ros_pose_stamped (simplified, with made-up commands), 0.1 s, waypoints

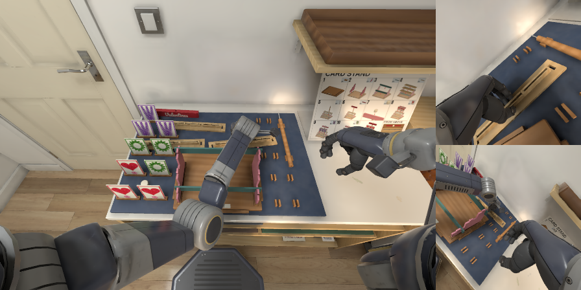R 339 -291 280, -1 0 -100, 96 29 -1, 36, tips 15 22 124, 24 72 125, 6 72 125, -10 40 66, -21 39 60. L 590 -111 35, 0 0 -100, -100 8 0, 9, tips 15 -32 124, 21 -58 126, 4 -55 125, -13 -52 122, -28 -53 109. Base. Head 0 54. Camera 106 -2 682, 58 0 -81, 0 -100 0
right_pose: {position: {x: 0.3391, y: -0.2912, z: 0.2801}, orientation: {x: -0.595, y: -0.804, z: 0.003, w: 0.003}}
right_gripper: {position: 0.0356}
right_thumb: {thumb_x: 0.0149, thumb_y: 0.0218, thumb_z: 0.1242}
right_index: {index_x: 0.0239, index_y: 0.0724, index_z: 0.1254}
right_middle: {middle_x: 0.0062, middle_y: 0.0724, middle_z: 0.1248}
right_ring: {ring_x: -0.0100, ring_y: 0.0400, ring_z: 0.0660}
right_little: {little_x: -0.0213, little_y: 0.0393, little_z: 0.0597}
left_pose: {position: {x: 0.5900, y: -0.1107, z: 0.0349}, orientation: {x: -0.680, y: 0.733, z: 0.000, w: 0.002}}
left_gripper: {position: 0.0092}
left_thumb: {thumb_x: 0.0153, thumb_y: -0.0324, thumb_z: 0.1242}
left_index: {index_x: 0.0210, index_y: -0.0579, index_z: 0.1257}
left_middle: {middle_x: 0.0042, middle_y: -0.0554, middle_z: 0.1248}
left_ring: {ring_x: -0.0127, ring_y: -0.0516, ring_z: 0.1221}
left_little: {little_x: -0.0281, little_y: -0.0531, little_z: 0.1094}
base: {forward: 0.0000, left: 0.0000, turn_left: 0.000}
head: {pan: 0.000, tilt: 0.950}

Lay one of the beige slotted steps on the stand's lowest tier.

right_pose: {position: {x: 0.3395, y: -0.2908, z: 0.2802}, orientation: {x: -0.595, y: -0.804, z: 0.003, w: 0.003}}
right_thumb: {thumb_x: 0.0151, thumb_y: 0.0215, thumb_z: 0.1243}
right_index: {index_x: 0.0241, index_y: 0.0722, index_z: 0.1255}
right_middle: {middle_x: 0.0062, middle_y: 0.0726, middle_z: 0.1249}
right_ring: {ring_x: -0.0100, ring_y: 0.0399, ring_z: 0.0667}
right_little: {little_x: -0.0210, little_y: 0.0393, little_z: 0.0603}
left_pose: {position: {x: 0.5880, y: -0.1107, z: 0.0369}, orientation: {x: -0.680, y: 0.733, z: -0.001, w: 0.001}}
left_gripper: {position: 0.0000}
left_thumb: {thumb_x: 0.0173, thumb_y: -0.0564, thumb_z: 0.1152}
left_index: {index_x: 0.0200, index_y: -0.0439, index_z: 0.1207}
left_middle: {middle_x: 0.0042, middle_y: -0.0494, middle_z: 0.1228}
left_ring: {ring_x: -0.0126, ring_y: -0.0510, ring_z: 0.1219}
left_little: {little_x: -0.0280, little_y: -0.0529, little_z: 0.1094}
base: {forward: 0.0002, left: 0.0002, turn_left: 0.000}
head: {pan: 0.012, tilt: 0.939}
